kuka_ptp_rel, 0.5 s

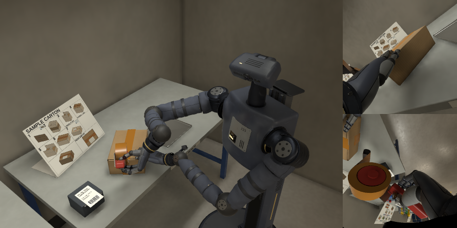R joints 73 28 -66 110 35 -105 -78, 602 -149 274, 86 -47 -19, -2 35 -94, 14, tips 22 33 124, 22 65 127, 5 60 125, -12 55 120, -28 58 108. L joints 37 -10 -79 82 0 -42 40, 409 -318 46, 25 -39 -89, -49 74 -46, 29, tips 55 -104 74, 27 -144 94, 4 -153 101, -17 -148 95, -40 -123 85. Torso joints 653. Base. Camera 814 754 1088, -37 -76 -54, -89 46 -2

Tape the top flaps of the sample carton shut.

R: PTP_REL {A1 14.66, A2 -7.02, A3 -25.28, A4 -6.64, A5 9.66, A6 8.48, A7 11.72}
R: GRIP(0.1)
L: PTP_REL {A1 0.01, A2 -0.04, A3 -0.01, A4 -0.08, A5 0.00, A6 0.02, A7 0.00}
L: GRIP(28.8)
L: SET_index({index_x -1.2, index_y 1.6, index_z 3.8})
L: SET_middle({middle_x 0.1, middle_y -1.1, middle_z -0.4})
